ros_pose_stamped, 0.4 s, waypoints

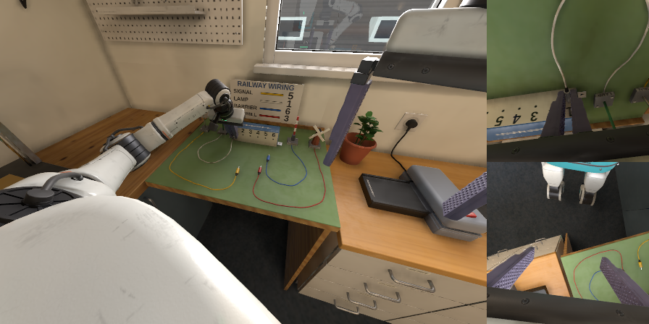R 372 8 280, 0 0 -100, 0 100 0, 128. L 590 499 50, 46 21 -87, -42 91 0, 11. Camera 134 54 438, 57 49 -66, 65 -76 0
right_pose: {position: {x: 0.3717, y: 0.0083, z: 0.2795}, orientation: {x: 0.000, y: 1.000, z: 0.001, w: 0.001}}
right_gripper: {position: 0.1280}
left_pose: {position: {x: 0.5901, y: 0.4993, z: 0.0498}, orientation: {x: -0.208, y: 0.943, z: 0.055, w: 0.253}}
left_gripper: {position: 0.0109}

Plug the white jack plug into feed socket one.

right_pose: {position: {x: 0.3723, y: 0.0086, z: 0.2793}, orientation: {x: 0.000, y: 1.000, z: 0.000, w: 0.000}}
left_pose: {position: {x: 0.6007, y: 0.5056, z: 0.0498}, orientation: {x: -0.208, y: 0.943, z: 0.057, w: 0.253}}
left_gripper: {position: 0.0003}
